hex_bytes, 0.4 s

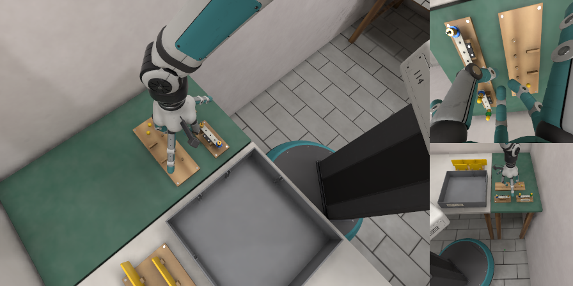R -74 585 272, 1 100 0, -91 1 41, 23, tips 0 -20 147, 113 -36 129, 12 16 147, -12 16 146, -113 -37 129. Camera 1458, 4 93 37, 100 -4 0

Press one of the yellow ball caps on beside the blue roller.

8D4BD791580580049FDAC80080080080080080080080080080080080080D800807
